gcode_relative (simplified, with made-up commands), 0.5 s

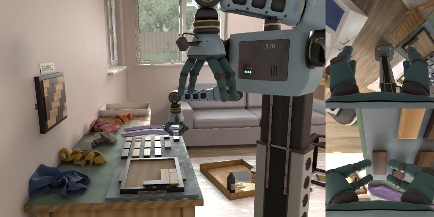R 37 -538 35, 0 0 -100, 77 -63 0, 29, tips 19 -22 109, 19 23 108, -19 22 109, -19 -22 109. L 560 109 396, 0 0 -100, 0 -100 0, 112, tips 19 66 131, 19 -66 131, -19 -66 131, -19 66 131. Camera 1074 537 491, -65 -74 -20, -75 66 -2

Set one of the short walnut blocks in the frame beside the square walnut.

T1 G91 G1 X-0.4 Y-0.1 Z-15.0 A0.0 B0.0 C0.0 S28.5
